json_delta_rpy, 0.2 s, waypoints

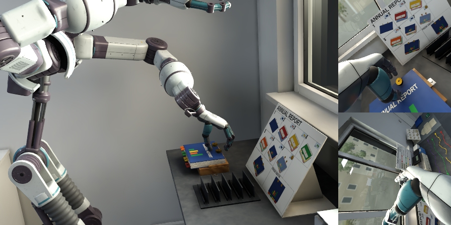R 626 -440 738, 95 30 -1, 27 -87 -41, 119, tips 21 -14 152, 30 130 154, 6 130 155. L 684 -27 83, 0 0 -100, -99 14 0, 48, tips 21 -24 153, 34 -92 154, 9 -93 154. Base. Camera 396 -1630 740, 5 96 -28, 99 -9 -10

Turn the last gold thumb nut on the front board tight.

{"right": {"position": {"x": -0.1, "y": -0.1, "z": -0.1}, "thumb": {"thumb_x": -0.1, "thumb_y": 0.1, "thumb_z": 0.0}}, "left": {"position": {"x": -1.9, "y": -7.3, "z": -0.9}, "rotation": {"roll": -0.1, "pitch": 0.0, "yaw": 11.4}, "grip": 0.33, "thumb": {"thumb_x": 0.0, "thumb_y": -5.0, "thumb_z": 0.0}, "index": {"index_x": 0.0, "index_y": 4.0, "index_z": 0.0}, "middle": {"middle_x": 0.0, "middle_y": 4.9, "middle_z": 0.0}}, "base": {"forward": 0.0, "left": 0.1, "turn_left": 0.0}}
